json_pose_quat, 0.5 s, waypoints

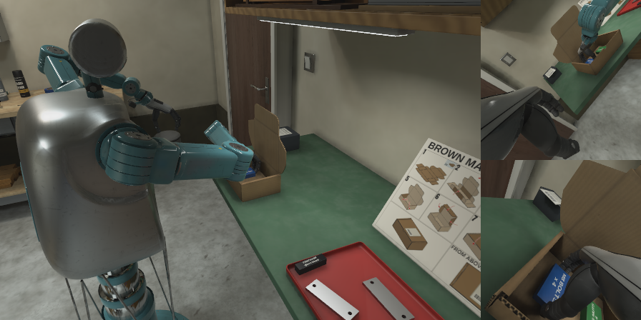R 550 53 872, 1 0 -100, 97 -24 1, 70, tips 16 4 124, 21 89 125, 4 89 125. L 388 382 1004, 5 -2 -100, -90 42 -5, 60, tips 15 -10 124, 21 -84 125, 4 -85 125. Base. Camera -89 -862 1496, 50 74 -46, 81 -58 -5
{"right": {"position": [0.550, 0.053, 0.872], "rotation": [0.001, 0.787, 0.617, 0.003], "gripper": 0.070, "thumb": [0.016, 0.004, 0.124], "index": [0.021, 0.089, 0.125], "middle": [0.004, 0.089, 0.125]}, "left": {"position": [0.388, 0.382, 1.004], "rotation": [0.014, -0.537, 0.843, -0.022], "gripper": 0.060, "thumb": [0.015, -0.010, 0.124], "index": [0.021, -0.084, 0.125], "middle": [0.004, -0.085, 0.125]}, "base": [0.000, 0.000, 0.000]}

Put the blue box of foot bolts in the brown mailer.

{"right": {"position": [0.549, 0.052, 0.870], "rotation": [0.001, 0.790, 0.613, -0.001], "gripper": 0.079, "thumb": [0.016, -0.001, 0.124], "index": [0.021, 0.095, 0.125], "middle": [0.004, 0.095, 0.125]}}
